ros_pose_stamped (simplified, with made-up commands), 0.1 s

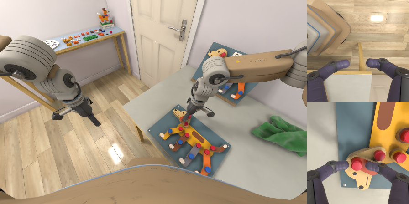R 371 -195 41, 0 0 -100, -68 73 0, 30, tips 0 -25 130, 0 22 130. L 314 270 123, 0 0 -100, 70 71 0, 31, tips 0 24 130, 0 -23 131. Base. Head 0 53. Camera 98 1 554, 59 0 -80, 0 -100 0
right_pose: {position: {x: 0.3707, y: -0.1949, z: 0.0414}, orientation: {x: 0.365, y: -0.931, z: -0.001, w: 0.001}}
right_gripper: {position: 0.0305}
right_thumb: {thumb_x: 0.0000, thumb_y: -0.0252, thumb_z: 0.1296}
right_index: {index_x: 0.0000, index_y: 0.0219, index_z: 0.1300}
left_pose: {position: {x: 0.3138, y: 0.2704, z: 0.1228}, orientation: {x: 0.379, y: 0.925, z: 0.001, w: 0.001}}
left_gripper: {position: 0.0306}
left_thumb: {thumb_x: 0.0000, thumb_y: 0.0239, thumb_z: 0.1298}
left_index: {index_x: 0.0000, index_y: -0.0233, index_z: 0.1308}
base: {forward: 0.0000, left: 0.0000, turn_left: 0.000}
head: {pan: 0.002, tilt: 0.931}

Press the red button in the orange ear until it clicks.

right_pose: {position: {x: 0.3708, y: -0.1953, z: 0.0427}, orientation: {x: 0.365, y: -0.931, z: -0.001, w: 0.001}}
right_gripper: {position: 0.0307}
right_thumb: {thumb_x: 0.0000, thumb_y: -0.0242, thumb_z: 0.1295}
right_index: {index_x: 0.0000, index_y: 0.0235, index_z: 0.1301}
left_pose: {position: {x: 0.3136, y: 0.2704, z: 0.1228}, orientation: {x: 0.379, y: 0.925, z: 0.001, w: 0.001}}
left_gripper: {position: 0.0310}
left_thumb: {thumb_x: 0.0000, thumb_y: 0.0240, thumb_z: 0.1298}
left_index: {index_x: 0.0000, index_y: -0.0235, index_z: 0.1307}
head: {pan: 0.004, tilt: 0.931}
